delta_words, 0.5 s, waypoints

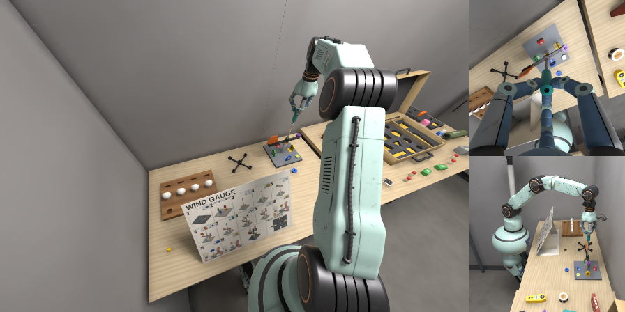R 303 447 636, 0 100 0, 75 0 -66, 16, tips 0 -16 146, 14 8 146, -14 8 146. Base. Camera 771, 0 78 62, 100 0 0

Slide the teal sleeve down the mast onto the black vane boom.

R down 11 close 14t500513493i485492491m516490490 B500500500
